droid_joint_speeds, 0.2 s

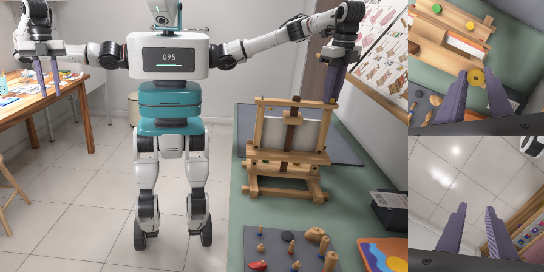R joints 146 88 -108 121 -70 114 -157, 313 -393 1077, 13 3 -99, -26 97 0, 30. L joints -32 118 42 71 -69 103 -158, 436 527 1093, 0 0 -100, -37 93 0, 27. Torso joints 327. Base. Camera 1283 10 1379, -89 11 -44, 11 99 3

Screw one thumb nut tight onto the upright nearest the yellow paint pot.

[0.00, 0.00, 0.00, 0.00, 0.00, 0.00, 0.00, 0.76, 0.01, -0.01, 0.00, 0.01, 0.00, 0.00, -0.01, 0.69, 0.000, 0.000, 0.000, 0.00]
